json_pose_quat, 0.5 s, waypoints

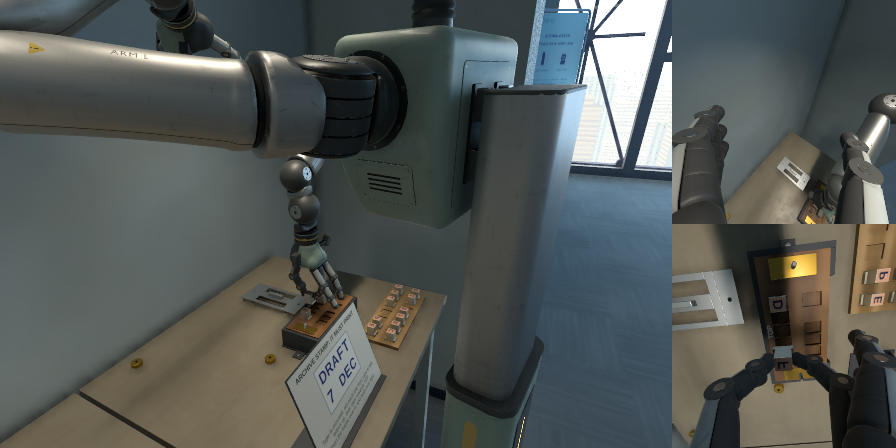R 356 1 899, -1 0 -100, -98 -17 1, 15, tips 0 -18 144, 23 78 145, 0 15 146, -23 89 140. L 492 137 1457, 67 -60 -43, -67 -74 -1, 126, tips 0 76 145, 23 -74 147, 0 -74 147, -23 -74 147. Base. Camera -237 598 1423, 59 -71 -37, -77 -63 -3
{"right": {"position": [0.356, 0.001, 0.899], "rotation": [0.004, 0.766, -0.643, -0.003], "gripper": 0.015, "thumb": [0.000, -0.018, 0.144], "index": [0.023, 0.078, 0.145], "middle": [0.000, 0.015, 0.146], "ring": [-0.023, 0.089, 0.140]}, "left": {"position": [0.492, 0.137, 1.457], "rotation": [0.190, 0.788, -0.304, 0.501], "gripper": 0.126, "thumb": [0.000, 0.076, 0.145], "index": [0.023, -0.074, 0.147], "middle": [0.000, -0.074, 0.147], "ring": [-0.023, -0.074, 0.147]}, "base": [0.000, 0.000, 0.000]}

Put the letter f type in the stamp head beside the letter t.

{"right": {"position": [0.357, 0.002, 0.895], "rotation": [0.001, 0.774, -0.633, 0.000], "gripper": 0.000, "thumb": [0.000, -0.008, 0.141], "middle": [0.000, 0.001, 0.140]}, "left": {"position": [0.491, 0.137, 1.457], "rotation": [0.189, 0.787, -0.305, 0.501]}}
